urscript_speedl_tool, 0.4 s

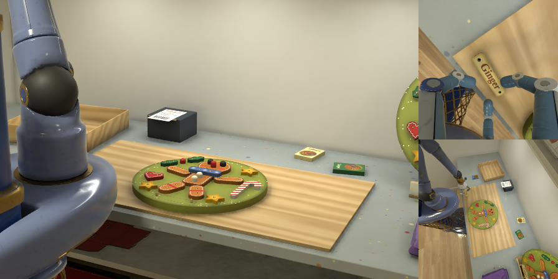R -356 601 1619, 0 100 0, 100 0 6, 47, tips 0 -31 132, 27 15 132, -27 16 133. Base. Camera 650, 0 30 95, 100 -2 0

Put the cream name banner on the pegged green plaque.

speedl(in_tool([0.002, -0.001, 0.011, 0.00, 0.00, 0.00]), a=5)
rq_move(171)
set_thumb([0.000, 0.000, 0.000])
set_index([0.000, 0.000, 0.000])
set_middle([0.000, 0.000, 0.000])
set_base([0.000, 0.000, 0.000])
